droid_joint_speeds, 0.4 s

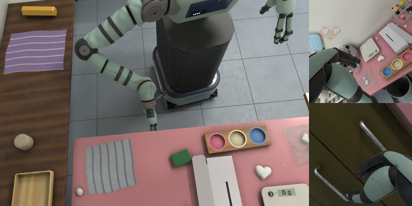R joints 29 79 -49 123 13 -64 114, 493 -336 270, 25 -2 -97, 96 -15 25, 32, tips 13 17 105, 18 61 105, 3 62 105. L joints 166 51 -91 89 147 -112 108, 467 15 827, 0 0 -100, -100 0 0, 81, tips 13 10 103, 18 -89 104, 3 -90 105. Torso joints 99. Base. Camera 817 -372 1364, -37 6 -93, 25 97 -4

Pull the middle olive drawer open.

[-0.02, -0.72, -0.10, -0.92, -1.07, 0.31, 0.24, 0.60, 0.000, 0.000, 0.000, 0.000, 0.000, 0.000, 0.000, 0.000, 0.000, -0.01, 0.00, 0.00, 0.01, 0.00, 0.01, 0.00, 0.00, 0.000, 0.000, 0.000, 0.000, 0.000, 0.000, 0.000, 0.000, 0.000, 0.002, 0.000, 0.000, 0.000]
